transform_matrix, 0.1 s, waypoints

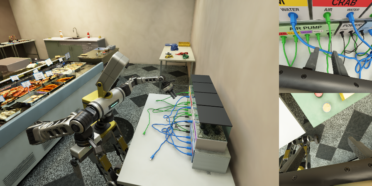R 350 -460 361, 0 0 -100, 0 -100 0, 110. L 378 554 200, 67 -4 -74, -5 -100 0, 32. Base. Camera 760 -751 911, -45 77 -45, 87 50 -2
right matrix: 1.000 0.000 0.000 0.350 0.000 -1.000 0.000 -0.460 0.000 0.000 -1.000 0.361; gripper: 0.110
left matrix: 0.740 -0.048 0.671 0.378 -0.032 -0.999 -0.036 0.554 0.672 0.005 -0.740 0.200; gripper: 0.032
base: 0.000 0.000 0.000

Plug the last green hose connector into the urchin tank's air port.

right matrix: 1.000 0.000 0.000 0.351 0.000 -1.000 0.000 -0.460 0.000 0.000 -1.000 0.360
left matrix: 0.650 -0.487 0.584 0.334 -0.360 -0.873 -0.328 0.441 0.670 0.003 -0.743 0.175
